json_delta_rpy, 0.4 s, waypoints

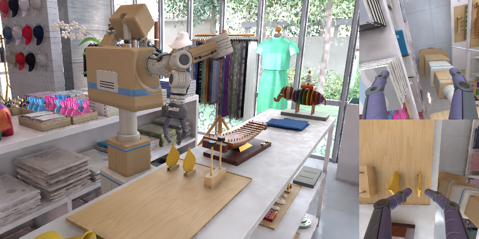R -169 -525 132, -14 -2 -99, -13 99 0, 27, tips 0 -24 146, 0 20 147. L 333 239 255, 0 0 -100, 0 -100 0, 126, tips 0 75 146, 0 -74 147. Base. Camera -943 -1289 498, 70 67 -25, 69 -72 1

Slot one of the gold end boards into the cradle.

{"right": {"position": {"x": -1.1, "y": 0.4, "z": -35.6}, "grip": 0.09, "thumb": {"thumb_x": 0.0, "thumb_y": 5.4, "thumb_z": -1.5}, "index": {"index_x": 0.0, "index_y": -6.4, "index_z": -2.0}}, "left": {"position": {"x": 0.0, "y": 0.1, "z": -0.1}}}
